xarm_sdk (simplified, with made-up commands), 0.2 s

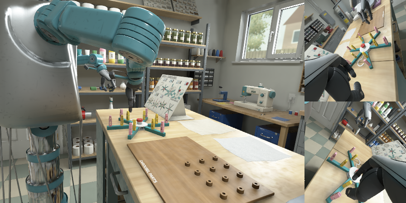R 316 -195 136, -1 -1 -100, 54 84 -1, 13, tips 15 27 124, 15 67 125, 6 43 74. L 377 164 153, 0 0 -100, -50 87 0, 6, tips 17 -31 107, 18 -62 108, 6 -44 74. Base. Camera -95 -855 316, 62 76 -19, 78 -62 5
right.set_servo_cartesian([315.9, -195.3, 135.5, -179.4, 0.0, 147.2])
right.set_gripper_position(114)
right.move_thumb(14.8, 27.2, 124.1)
right.move_index(15.0, 66.8, 125.3)
right.move_middle(6.2, 43.3, 74.0)
left.set_servo_cartesian([377.0, 163.6, 153.4, 179.9, -0.2, -150.0])
left.set_gripper_position(57)
left.move_thumb(17.1, -31.5, 106.7)
left.move_index(18.0, -62.3, 107.7)
left.move_middle(6.4, -43.5, 73.7)
base.move(0.0, 0.0, 0.0)

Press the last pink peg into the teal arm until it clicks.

right.set_servo_cartesian([332.0, -247.6, 145.5, -179.6, 0.0, 143.0])
right.set_gripper_position(113)
right.move_thumb(14.8, 27.1, 124.0)
right.move_index(14.7, 66.7, 125.0)
right.move_middle(6.2, 43.2, 73.9)
left.set_servo_cartesian([377.1, 163.6, 153.2, 179.8, -0.2, -150.0])
left.set_gripper_position(61)
left.move_thumb(17.1, -31.4, 106.7)
left.move_index(18.0, -62.2, 107.7)
left.move_middle(6.4, -43.6, 73.9)
base.move(-0.1, -0.1, 0.0)
